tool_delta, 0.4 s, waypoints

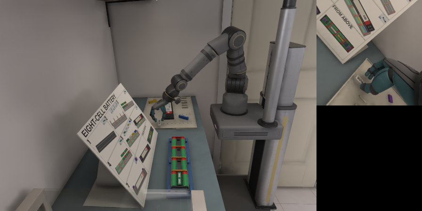R -25 487 921, 0 100 0, -100 0 4, 21, tips 13 23 104, 18 56 105, 4 56 105. Base. Camera 1389, -2 41 91, 100 6 0

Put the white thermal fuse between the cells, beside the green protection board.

R501500517500500500501t500500500i500500500m500500500 B500500500
